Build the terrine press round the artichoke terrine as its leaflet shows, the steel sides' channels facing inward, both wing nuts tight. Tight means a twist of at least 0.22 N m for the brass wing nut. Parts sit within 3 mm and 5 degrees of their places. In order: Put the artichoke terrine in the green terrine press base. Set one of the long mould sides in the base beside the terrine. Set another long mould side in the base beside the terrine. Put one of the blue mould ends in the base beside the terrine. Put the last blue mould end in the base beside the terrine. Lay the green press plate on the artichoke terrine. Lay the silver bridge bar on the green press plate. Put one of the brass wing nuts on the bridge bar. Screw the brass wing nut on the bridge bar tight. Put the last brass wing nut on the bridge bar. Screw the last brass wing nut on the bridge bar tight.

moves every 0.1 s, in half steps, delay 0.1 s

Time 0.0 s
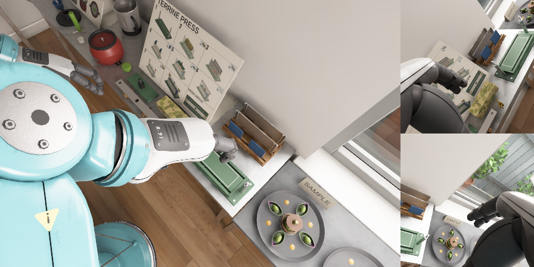C564 R496581277500600500594500533096t515488623i521606624m504606625e480552199 L428612328500600500406500467096t515512623i521394624m504394625e333576324

hold
B503499505
B512497516
B524494532
B535491546
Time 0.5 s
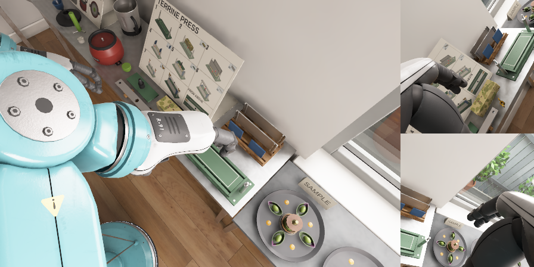C564 R496580281500600500593500536096t515488623i521606624m504606625e483552201 L427612329501600500407501464096t515512623i521394624m504394625e333576323

B543489558
B549489565
B552489569
B551489568
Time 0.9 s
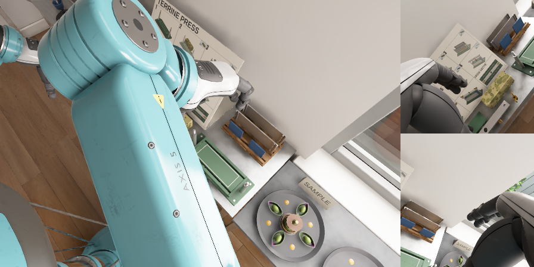C564 R504581302500600500585500552096t515488623i521606624m504606625e503552219 L427612337500600500415500448096t515512623i521394624m504394625e335576314

B547489563
B540491554
B531493543
B520495528
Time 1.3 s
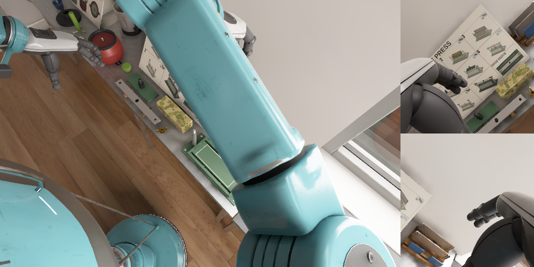C564 R508581325500600500574500567096t515488623i521606624m504606625e523552244 L426612345500600500426500433096t515512623i521394624m504394625e339576305

B508498512
hold
hold
hold
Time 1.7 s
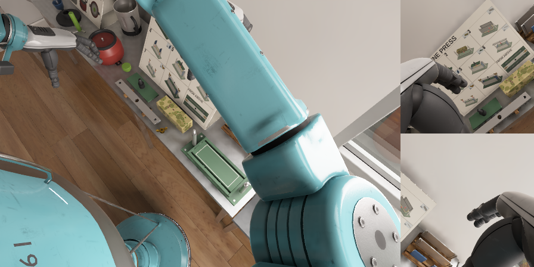C564 R507580329500600500572500569096t515488623i521606624m504606625e526552251 L424612346500600500428500431096t515512623i521394624m504394625e340576303

hold
hold
hold
hold
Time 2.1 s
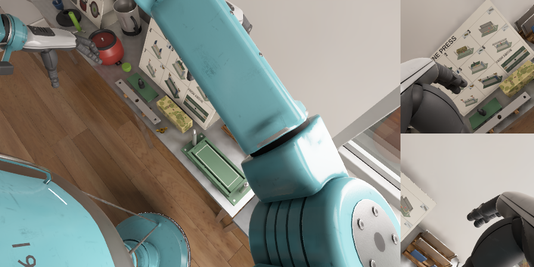C564 R508581329500600500572500569096t515488623i521606624m504606625e526552251 L425612347500600500428500431096t515512623i521394624m504394625e340576303

hold
hold
hold
hold
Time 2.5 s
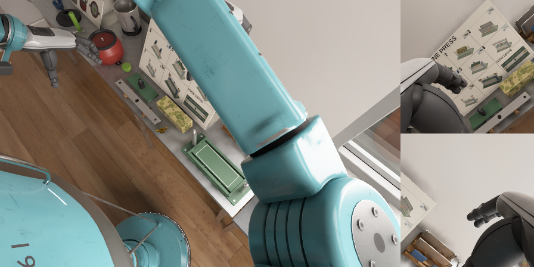C564 R508581329500600500572500569096t515488623i521606624m504606625e526552251 L425612347500600500428500431096t515512623i521394624m504394625e340576303

hold
Re499504502 Le499504502
hold
hold
hold
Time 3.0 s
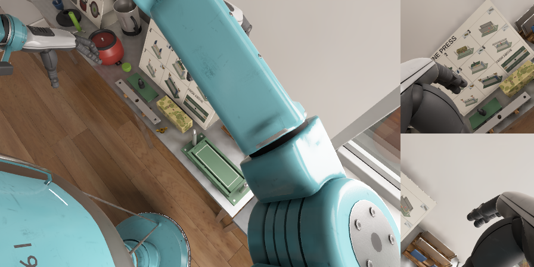C564 R508581329500600500572500569096t515488623i521606624m504606625e526553251 L425612347500600500428500431096t515512623i521394624m504394625e340576303

hold
hold
hold
Li501500500m501500500
Li502500500
Li502500500m502500500
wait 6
Ri501500500m501500500
Ri502500500
Ri502500500m502500500
hold
hold
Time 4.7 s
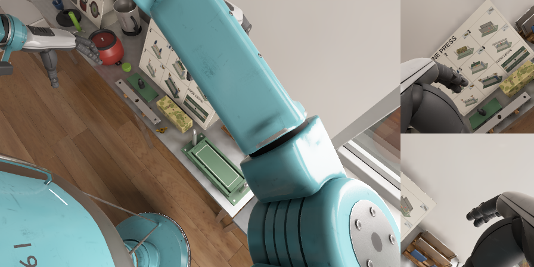C564 R507581329500600500572500569096t515488623i523605624m506606625e526553251 L425612346500600500428500431096t515512623i523394624m506394625e340576303

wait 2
R514516486500492500500t500502501i500495501m500498500 L517516505t500498501i500505501m500502500
R531536469500480500500t500507501i500489501m500492500 L538536513t500493501i500511501m500508500
R551558451500470500500t500512501i501486501m500488500 L561556520t500488501i501514501m500512500
R562570441500464500500t500513501i501488500m500488500 L577568522t500487501i501512500m500512500
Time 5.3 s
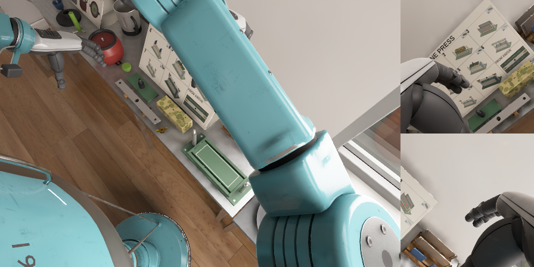C564 R512585325500600500565500576092t515491624i523597626m506601625e533558242 L430617348500600500428500431092t515509624i523403626m506399625e346581308

R568578432500460500500i500489500m500488500 L587576526i500504500m500512500
R567580430499456502500i500496500m500488500e554528379 L589580526i500504500m500505500
R567582430499456502500t500503498i500496500m500495500e545518380 L590582527t500497498m500505500
R570582431499456502500t500508499i500497500m500495500e533510388 L590584527t500501500i500503500m500503500
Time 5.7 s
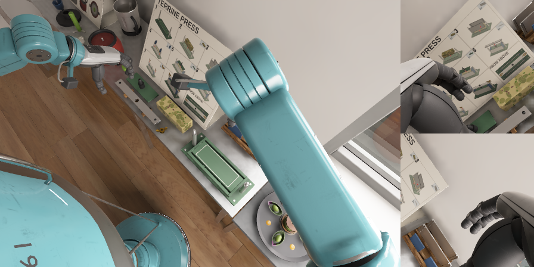C564 R524600313500600500543500590068t515504625i524585626m506587625e543564224 L445632353500600500428500431070t515496625i524411626m506411625e360590311

R571582429500456500500t500503500e523504397 L592584528t500485500i499510500m500511499
R571582429500456500500t501517499i499489499m500489498 L590584527t500497500i500501500m500501500
R569582428500456500500t500503500i500499500m500499500 L586588527t500487499i500505499m500505499
R570582431500456500500t500513499i500495500m500495500 L577592524t500505499i500495499m500495500
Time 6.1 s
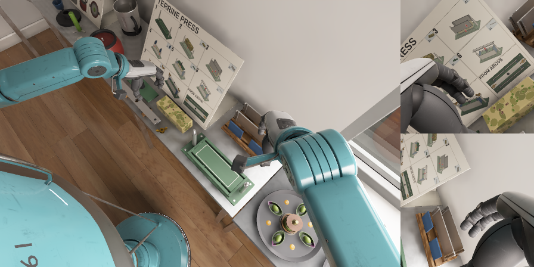C564 R541619296500600500508500600048t516515624i523578625m506578624e549565199 L467651360500600500428499431056t515489625i524417626m506417625e386600313

R570582431500456500500t499495500i500505500m500504501 L558594516i500496500
R570580431500458500500i500503500 L535590509
R564574435500460500500 L516572504
R554564444502464501500 L504550501
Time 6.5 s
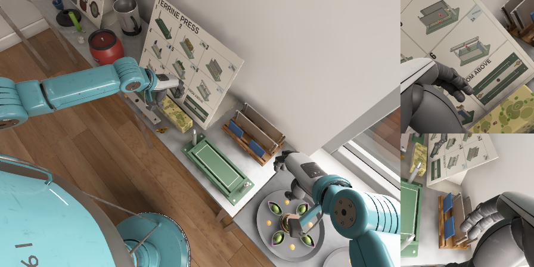C564 R556637281500600499478501598053t515513624i524581625m506581625e548566193 L477670363500600500428500431063t515492624i524414625m506414625e400601313

R540548460502472501500 L500526500
R526532474500480500500
R511516487
hold
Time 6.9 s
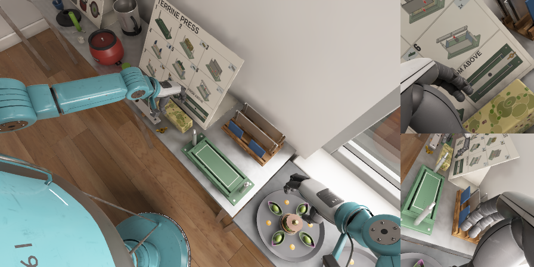C564 R563645274499600500462499592055t515512624i524581625m506582625e546570194 L478675364500600500428500431064t515493624i524414625m506414625e402601312

hold
R500500500
L500504500
L500518500
L500534500
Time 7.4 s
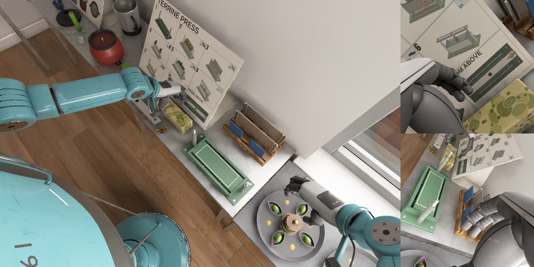C564 R563646273500600500461500592055t515512624i524581625m506582625e546570195 L478675364500600500428500431064t515493624i524414625m506414625e402601312

L499544502
L501544503500502500500
L502540501
L502530501
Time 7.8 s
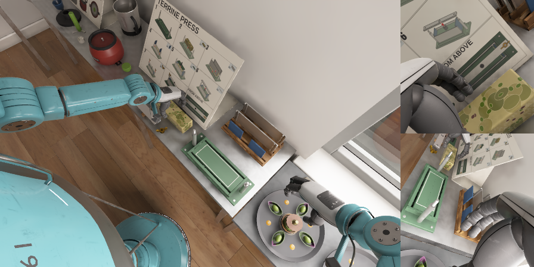C564 R564646273500600500461500592055t515512624i524581625m506582625e546570195 L478683364500600500428500431064t515493624i524414625m506414625e407600313

L500518500
hold
hold
Lt500495500i500503500m500503500
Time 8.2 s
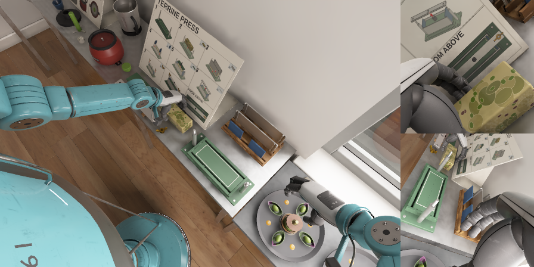C564 R564646273500600500461500592055t515512624i524581625m506582625e546570195 L478688364500600500427500432064t515493624i524414625m506414625e411599313

Lt500493500i500505500m500505500
Li500505500
Lt500495500i500505500m500505500
Lt500496500i500505500m500505500
Lt500501500i500505500
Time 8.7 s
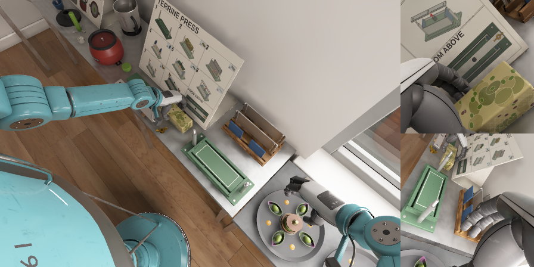C564 R564646273500600500461500592055t515512624i524581625m506582625e546570195 L478688364500600500427500431053t515487624i524419625m506419625e411599313

Li500505500m500504500
Lt500495500i500501500m500501500
Lt501487499i500503499m500503499
Lt501480497i499506499m500506498
Lt501481497i499508499m500507498
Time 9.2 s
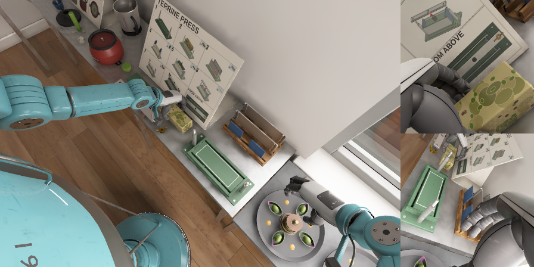C564 R564646273500600500461500592055t515512624i524581625m506582625e546570195 L478688364500600500427500431048t515486624i524423625m506422625e411599313

Lt501481497i499510499m500509498
Li499511498m500510498
hold
Li499510499
L500494500
L500474500
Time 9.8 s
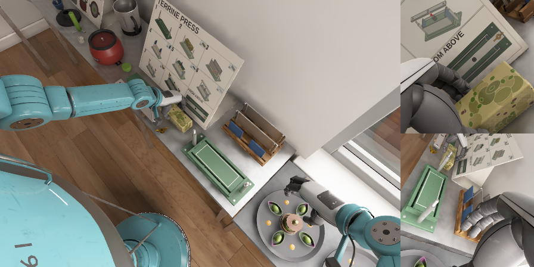C564 R564646273500600500461500592055t515512624i524581625m506582625e546570195 L478688364500600500427500431044t515483624i523424625m506424625e411599313

L500444500
L500412500
L500388500
L507376494
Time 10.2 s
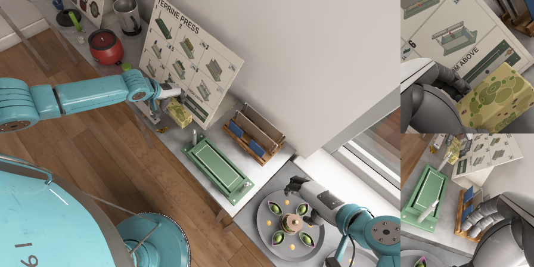C564 R563646273500600500461500592055t515512624i524581625m506582625e546570195 L478671364500600500427500431044t515483624i523424626m506424625e400601313

L516378482
L538404453
L557434426
L574466405
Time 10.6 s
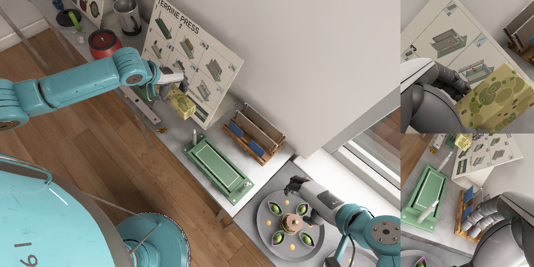C564 R563646274500600500461500592055t515512624i524581625m506582625e546570195 L483653357500600500427500431044t515483624i523424626m506424625e397601312

L580486400e551504479
L582496397e552492505
L578498400e556488505
L576498399498500499500e567494477
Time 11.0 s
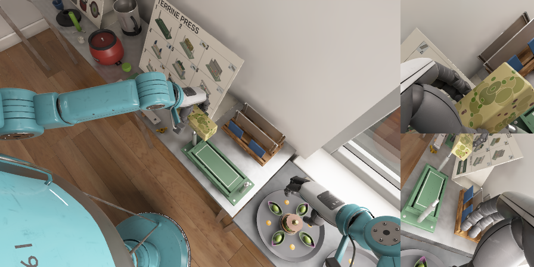C564 R564646273500600500461500592055t515512624i524581625m506582625e546570195 L500650336500600500427500431044t515483624i523424626m506424625e408602308

L576502401e571496455
L568514409e567496449
L555534425e556490466
L532558457e539488489
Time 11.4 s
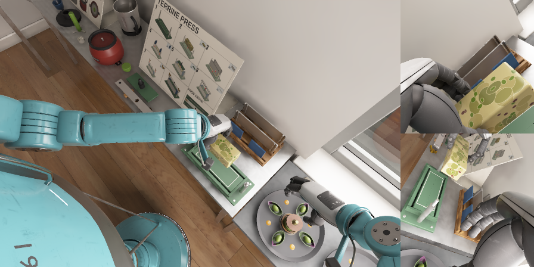C564 R564646273500600500461500592055t515512624i524581625m506582625e546570195 L515652317500600500428500431044t515483624i523424626m506424625e422601301

L512578485e527486508
L501588498e526484515
L500584500e532482511
L497566501e531484504
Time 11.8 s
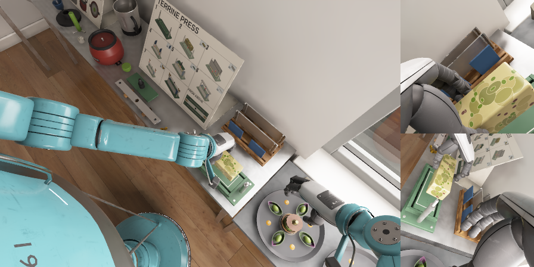C564 R563646274500600500461500592055t515512624i524581625m506582625e546570195 L518669313500600500427500431044t515483624i523424626m506424625e429598301

L497544503e524488499
L497522501e513492499
Le506498502
L500498500
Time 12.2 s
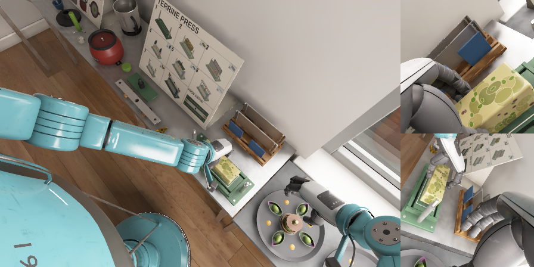C564 R564646273500600500461500592055t515512624i524581625m506582625e546570195 L518678313500600500427500431044t515483624i523424626m506424625e435595300

hold
L500498500
L500502500
L500506500
L502508501501500498500e508496501
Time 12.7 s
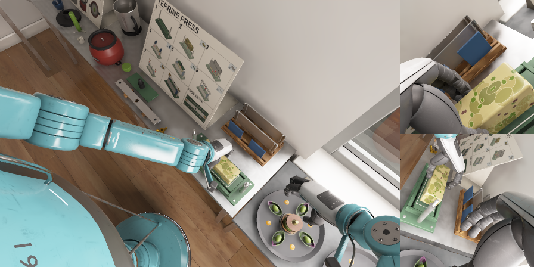C564 R564646273500600500461500592055t515512624i524581625m506582625e546570195 L518678313500600500427500431044t515483624i523424626m506424625e435594300

L502506501e509494504
L500506500e509496504
L501506498e511494500
L501508498e512494498
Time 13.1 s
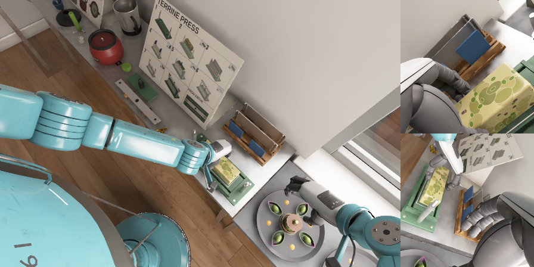C564 R564646273500600500461500592055t515512624i524581625m506582625e546570195 L518680313501600500427501431044t515483624i523424626m506424625e437594301

L503506499e510496497
Le504498500
L499500502
hold
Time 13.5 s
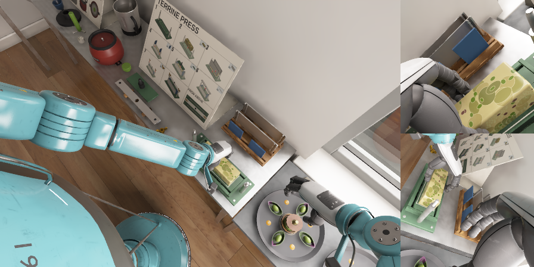C564 R563646273500600500461500592055t515512624i524581625m506582625e546570195 L518681313501600500427501431044t515483624i523424626m506424625e439592300

hold
L498502499t501486498i500507499m500506499
Lt500495500i500502500m500502500
Lt500501500i500499500m500499500
Lt500501500i500499500m500499500
Lt500501500i500499500m500499500
Lt500502500i500498500m500498500
Lt500505500i499494500m500495500
Lt500508500i500491500m500491500
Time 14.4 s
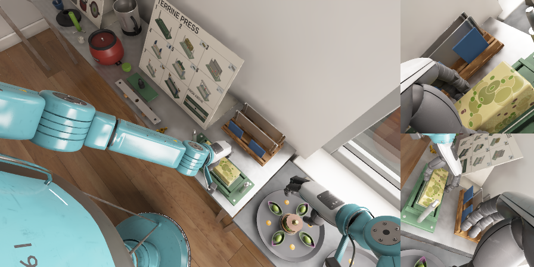C564 R564646273500600500461500592055t515512624i524581625m506582625e546570195 L518681313501600500427501431050t515486625i524421626m507421625e438593300

Lt500506500i500493500m500493500
Li500498500m500497500
L502496501
L502482501e491500522
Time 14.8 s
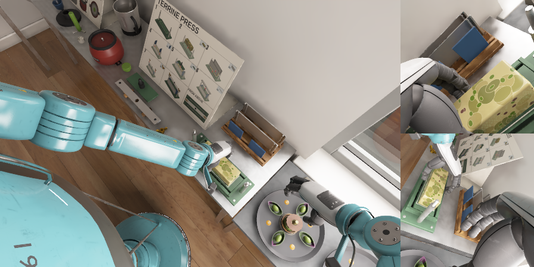C564 R563646273500600500461500592055t515512624i524581625m506582625e546570195 L518681313501600500427501431065t515493625i524413626m507413625e438593300

L501466503e482498540
L499456502e478498541
L499454502e480498535
L507454505501500498500
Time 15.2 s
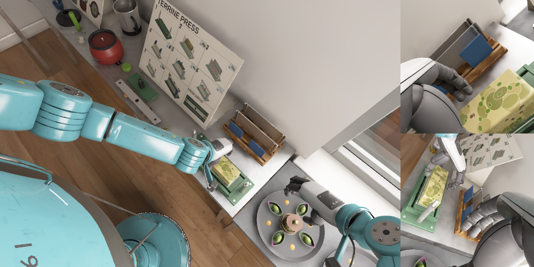C564 R564646273500600500461500592055t515512624i524581625m506582625e546570195 L518675313501600500427501431065t515493625i523414626m507413625e435593306

L513460510t500497500m500503500
L521468519503498497500t500492500i500506500m500508500
L527476524505498498500t500488500i500509500m500512500
L532480528506500496500i500510500m500505500
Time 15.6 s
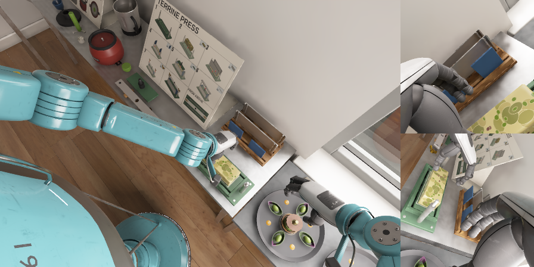C564 R563646273500600500461500592055t515512624i524581625m506582625e546570195 L521666316503600502428503431055t515488625i523417626m507419625e435591311

L533484526504500495500t500497500i500504500m500505500
L529486524504500495500t500501500m500501500
L524488520504500495500t500496499i500503499m500505499e523482502
L514494514t500499500m500501500
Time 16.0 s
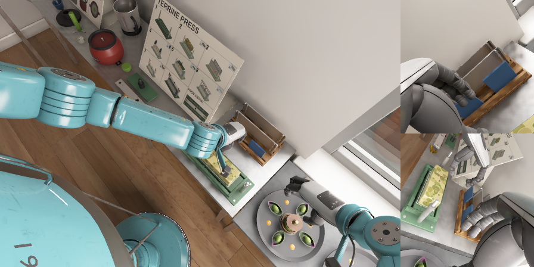C564 R564646273500600500461500592055t515512624i524581625m506582625e546570195 L527663321505600505428507431044t515483625i523423626m507424625e439588310

Lt500495499i500504499m500503499
Lt500501500i501500500m500499500
Lt500501500i500499500
hold
hold
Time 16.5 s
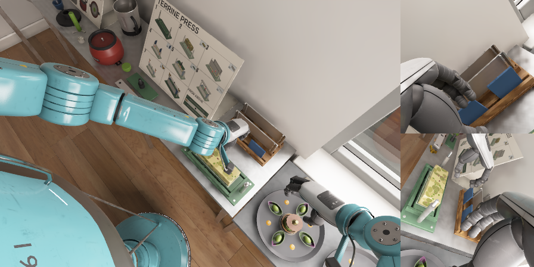C564 R563646273500600500461500592055t515512624i524581625m506582625e546570195 L529662323507600506428509431040t515481624i524426625m507426625e441586311

hold
Re503502497 L500498500e497508507
Le496512511
R502498501e505508493 Le496514511
Re505508493 Le496514511
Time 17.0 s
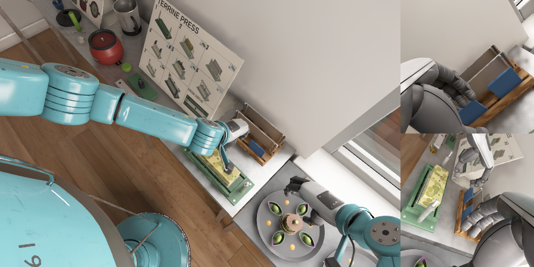C564 R564646273500600500461500592055t515512624i524581625m506582625e547570194 L529662323507600506428509431040t515481624i523426625m507426625e440588312

Re505508493 Le496516511
Re507510492 Le495520513
Re508512490 Le494522515
Re508514490 Le494524515
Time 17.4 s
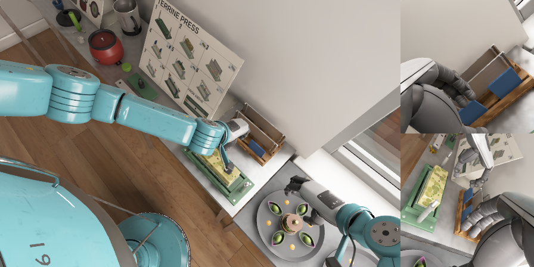C564 R564646273500600500461500592055t515512624i524581625m506582625e548572193 L529662323507600506428509431040t515481624i523426625m507426625e439591314

Re508514490 Le496524516
Re508516490 Le495526517
Re509518488 Le495528517
R500498500e509520488 Le497530518
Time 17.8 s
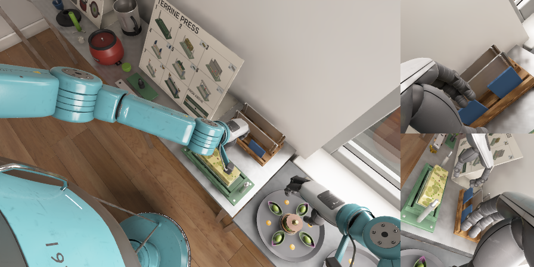C564 R564646274500600500461500592055t515512624i524581625m506582625e550575191 L529662323507600506428509431040t515481624i523426625m507426625e438597318

Re509520488 L500498500e497532518
Re510522491 Le497532518
Re510522491 Le500532517
Re510522491 Le502532518
